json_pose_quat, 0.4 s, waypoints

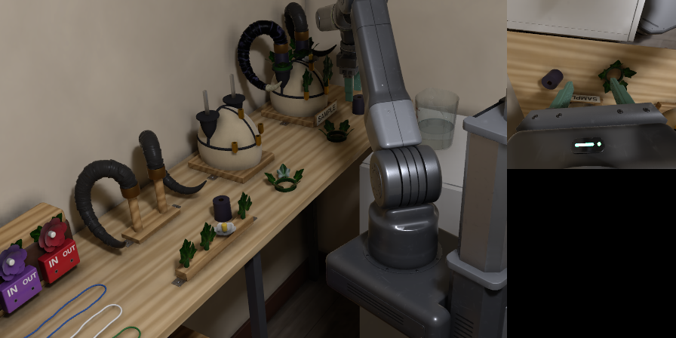R 569 -391 979, -1 0 -100, -44 90 1, 70. Base. Camera -695 945 1796, 69 -52 -50, -64 -77 -8
{"arm": {"position": [0.569, -0.391, 0.979], "rotation": [0.002, 0.227, -0.974, -0.003], "gripper": 0.070}, "base": [0.000, 0.000, 0.000]}

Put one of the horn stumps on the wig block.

{"arm": {"position": [0.624, -0.502, 0.949], "rotation": [0.001, 0.256, -0.967, 0.001], "gripper": 0.069}}
